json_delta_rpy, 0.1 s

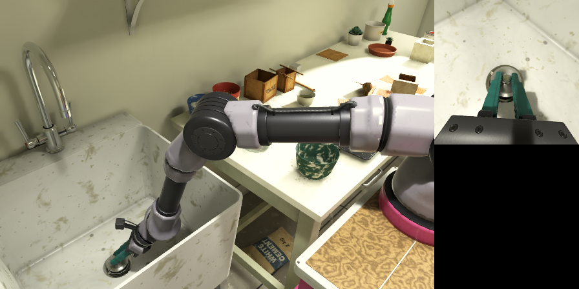R 856 300 39, 49 45 -75, 67 -74 0, 19. Camera 152 536 966, 59 -55 -59, -68 -73 0

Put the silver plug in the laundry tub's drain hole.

{"arm": {"position": {"x": -0.3, "y": 0.2, "z": -3.3}, "grip": 0.00}}
